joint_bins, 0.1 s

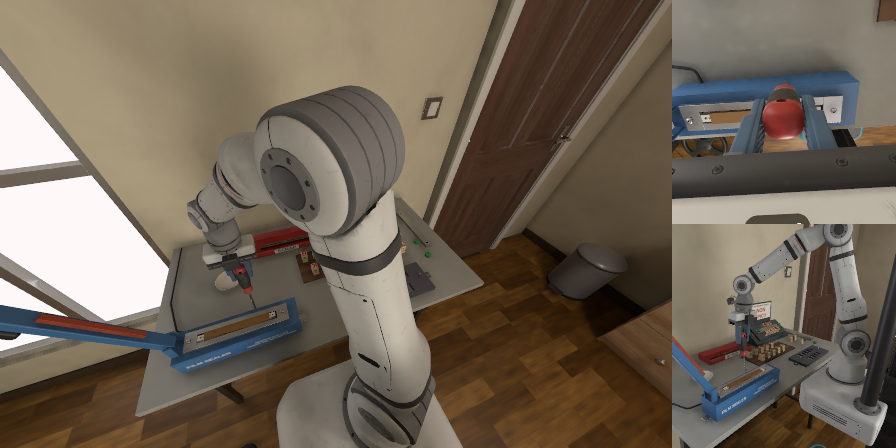R joints -34 13 116 0 50 33, 428 247 211, 2 1 -100, 2 -100 -1, 32. Torso joints 486. Base. Camera 3 123 724, 70 -24 -67, -33 -94 0

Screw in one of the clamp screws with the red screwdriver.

126 124 132 128 129 131 0 128 128 128 128
